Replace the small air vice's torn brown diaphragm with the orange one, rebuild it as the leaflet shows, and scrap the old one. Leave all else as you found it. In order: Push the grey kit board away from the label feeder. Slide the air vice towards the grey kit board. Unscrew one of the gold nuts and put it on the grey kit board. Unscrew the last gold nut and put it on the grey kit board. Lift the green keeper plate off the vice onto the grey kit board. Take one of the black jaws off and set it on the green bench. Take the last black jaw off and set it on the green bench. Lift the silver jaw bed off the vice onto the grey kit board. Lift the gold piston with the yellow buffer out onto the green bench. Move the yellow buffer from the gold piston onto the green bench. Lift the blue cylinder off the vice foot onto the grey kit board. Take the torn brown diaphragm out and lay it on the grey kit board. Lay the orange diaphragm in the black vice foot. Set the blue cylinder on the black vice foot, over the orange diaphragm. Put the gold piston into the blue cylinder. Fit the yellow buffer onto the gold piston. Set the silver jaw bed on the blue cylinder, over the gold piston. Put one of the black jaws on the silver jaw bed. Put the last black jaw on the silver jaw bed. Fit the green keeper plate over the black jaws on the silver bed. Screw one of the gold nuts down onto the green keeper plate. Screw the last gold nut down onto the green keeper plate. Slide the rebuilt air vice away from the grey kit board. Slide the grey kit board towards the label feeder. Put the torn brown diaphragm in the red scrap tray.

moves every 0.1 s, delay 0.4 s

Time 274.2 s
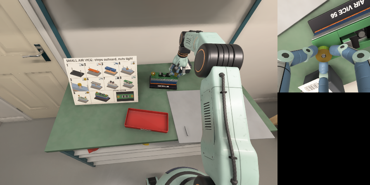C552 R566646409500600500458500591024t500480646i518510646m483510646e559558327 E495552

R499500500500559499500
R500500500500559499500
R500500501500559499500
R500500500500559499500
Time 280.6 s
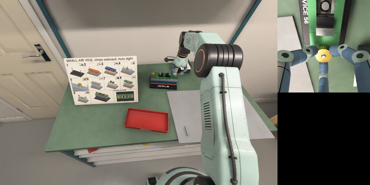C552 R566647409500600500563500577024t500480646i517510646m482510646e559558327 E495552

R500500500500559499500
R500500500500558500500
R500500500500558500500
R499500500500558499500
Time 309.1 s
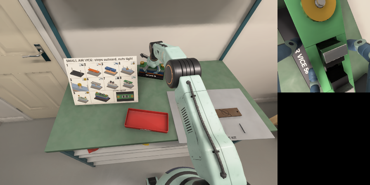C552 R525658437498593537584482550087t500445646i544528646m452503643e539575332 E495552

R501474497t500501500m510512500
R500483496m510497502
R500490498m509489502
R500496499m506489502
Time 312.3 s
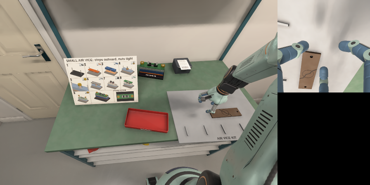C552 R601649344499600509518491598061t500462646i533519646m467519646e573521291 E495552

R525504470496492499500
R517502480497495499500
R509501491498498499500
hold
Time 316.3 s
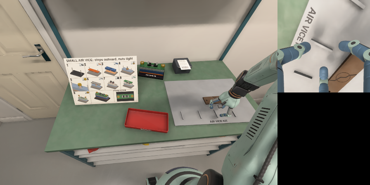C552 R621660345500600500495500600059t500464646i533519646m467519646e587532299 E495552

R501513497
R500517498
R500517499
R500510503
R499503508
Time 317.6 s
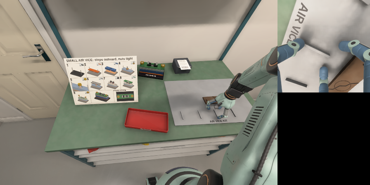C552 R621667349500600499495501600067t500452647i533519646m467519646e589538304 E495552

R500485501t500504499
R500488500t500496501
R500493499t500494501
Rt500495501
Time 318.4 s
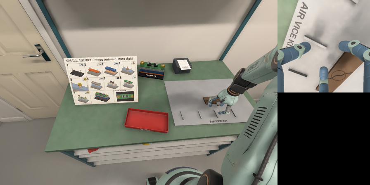C552 R621660349500600500495500600059t500464646i533519646m467519646e587534301 E495552

R513497510500478500500t500490500i509505500
R521495517500465500500
R528494523500453500500
R532493526501447500500
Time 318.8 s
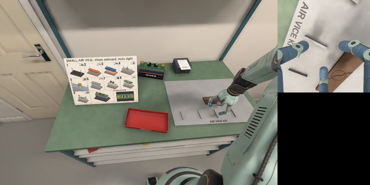C552 R621660349500600500494500600063t500461647i534520646m466520646e587534301 E495552

R532493527501445501500
R531493526500446500500
R530493524501449500500
R524495519501460500500
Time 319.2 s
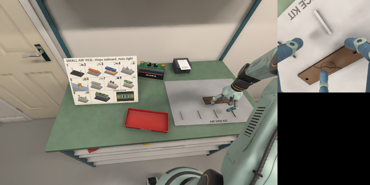C552 R630658356500600500446500584082t500451647i542525646m458525646e591539304 E495552

R516497513501472500500
R508498507501485500500
hold
R500500500500500499500
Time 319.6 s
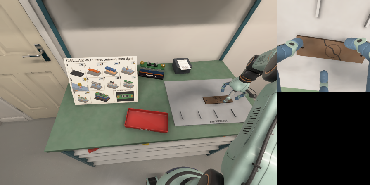C552 R644654367500600500402500518083t500451647i543525646m457525646e598549308 E495552

hold
hold
R501510501
R502520501
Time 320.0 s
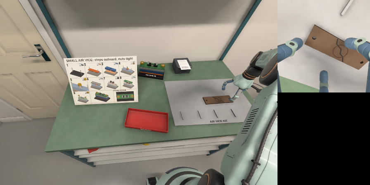C552 R648653371499600500400499491083t500451647i543525646m457525646e600554309 E495552

R502528501
R502530501t500506500i495497500m505497500
R501522501500499500500t500512500i490494500m510494500
R501510501t500512500i490494500m510494500
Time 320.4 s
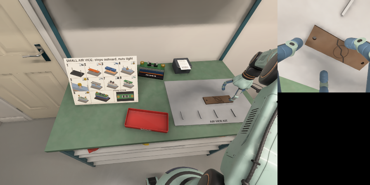C552 R648655371500600500400500491083t500451647i543525646m457525646e600554310 E495552

R500503500t500512500i490494500m510494500
Rt500499500i490494500m510494500
Rt500503499i497498499m503498499
Rt500508497i492496497m508496497
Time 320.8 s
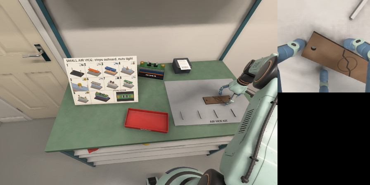C552 R649666371500600499400500491073t500456647i539522646m461522646e602561312 E495552

Rt500514496i487494495m513494495
R500501500t500509498i492496498m508497498
Rt500506499i495497499m506498499
hold
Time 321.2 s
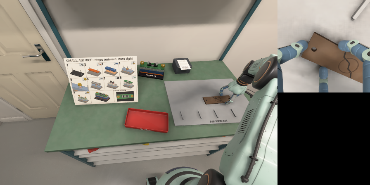C552 R649667372500600500400500491062t500459647i533518647m467518647e603562312 E495552

Rm506497499
R499499500
R499497500
R500495500
R500493500t500505500i494497499m506497499
R500489500t500504499i493497498m507497498
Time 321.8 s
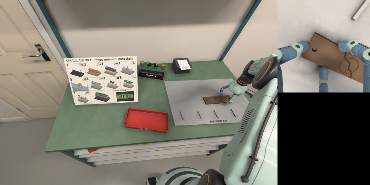C552 R649667372500600500400500491060t500461646i533518646m467519646e603562312 E495552

R499486500t500504499i491497498m508496498
R497483499t500505499i490496498m509496498
R492479497500501500500i489495497m511495497
R479477493t500506498i488495496m512495496
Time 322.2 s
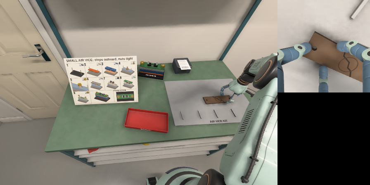C552 R649665372500600500400500491053t500467645i531516646m469516646e602560312 E495552

R465476490500502500500t500507498i487494496m513494496
R456480487500503501500
R452486485500503501500
R450492484499502500500
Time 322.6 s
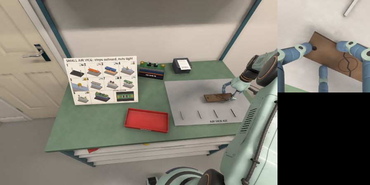C552 R647657371500600500400500491052t500468646i531516646m470516646e600555310 E495552

R450495484499502500500
R449497484499503501500
R449499484499503501500
R450500484499503501500
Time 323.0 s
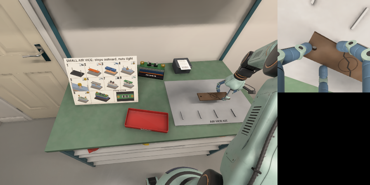C552 R629649366500600501400501495052t500468646i531516646m470516646e589539305 E495552

R450501484500503501500
R450502484500502501500
R450502484499502501500
R449503484499503501500
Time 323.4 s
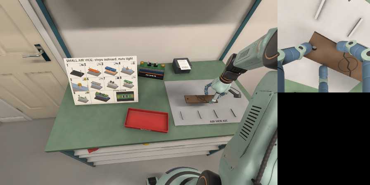C552 R607648358501600500400501499052t500468646i531516646m470516646e577529300 E495552

R450504485500503501500
R451505485500503501500
R450505484
R450505484500502500500
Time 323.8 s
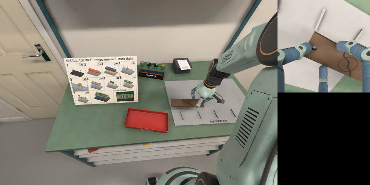C552 R585649351501600500400501503052t500468646i531516646m470516646e566522296 E495552

R450506484500503500500
R450506485500503501500
R451506485499503501500
R452507485499503501500
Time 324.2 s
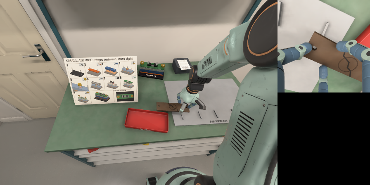C552 R562651344500600500400500507052t500468646i531516646m470516646e556519292 E495552

R454507486500502501500
R464506489500501501500
R476504493500501501500
R488502497
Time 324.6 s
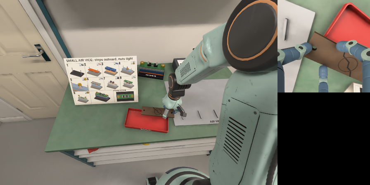C552 R540654337501600500401501512052t500468646i531516646m470516646e546518291 E495552

hold
R500500500
hold
R500501500
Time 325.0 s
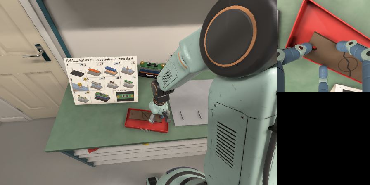C552 R524656332501600500401501514052t500468646i531516646m470516646e538519291 E495552

R499506499
R499511498
R499515499
R500518499
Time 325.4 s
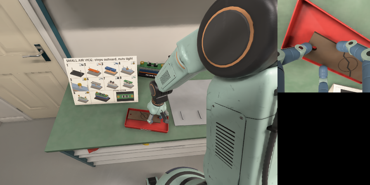C552 R523656332500600500401500514052t500468646i531516646m470516646e538519291 E495552

R500517500
R500513500m512494496
R500507500t500503499i492497498m508497498
R500503500t500495501i500502500m500501500
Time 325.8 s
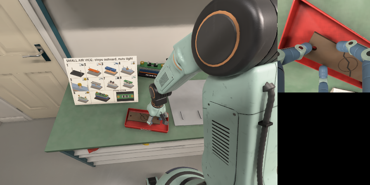C552 R522661331500600500401500514052t500468646i531516646m470516646e537522294 E495552

Rt500490501i506505500m494505500
Rt500490501i507506500m493506500
hold
Rm497502500
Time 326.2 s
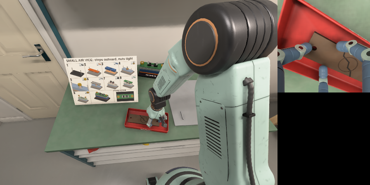C552 R522667331500600500401500514052t500467646i531516646m470516646e535525298 E495552

R500498500
R500491500
R500482499
R501474497
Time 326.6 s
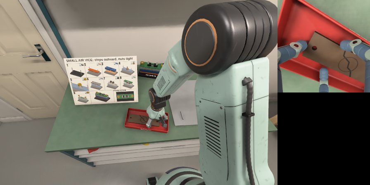C552 R522667331500600500401500514068t500458647i536521646m464521646e535525299 E495552

R502467495
R504462487
R507460478
R509461473
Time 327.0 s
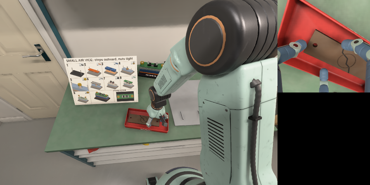C552 R522663331500600500401500514070t500457647i537522646m463522646e536523295 E495552

R509467472
R507475477
R505484484
R503492492
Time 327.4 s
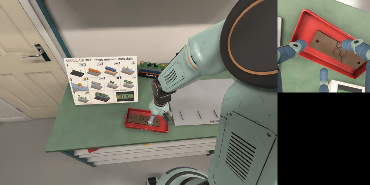C552 R524646325500600501401500515070t500457647i538522646m463522646e542513279 E495552

hold
hold
hold
hold
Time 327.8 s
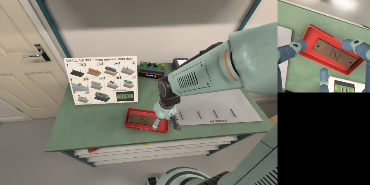C552 R528635315500600501401500514070t500457647i538522646m463522646e547507262 E495552

hold
hold
hold
hold
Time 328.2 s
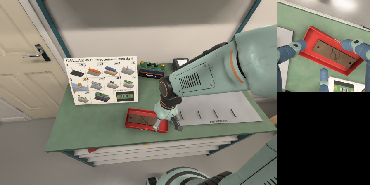C552 R528635315500600500401500514070t500457647i538522646m463522646e548506261 E495552

hold
hold
hold
hold
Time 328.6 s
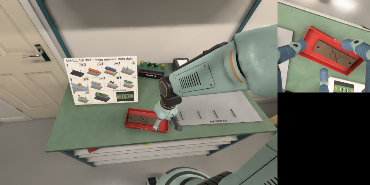C552 R528635315500600500401500514070t500457647i538522646m463522646e548506262 E495552

hold
hold
hold
hold
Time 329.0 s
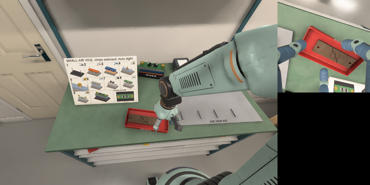C552 R528635315500600500401500514070t500457647i538522646m463522646e547506262 E495552

done
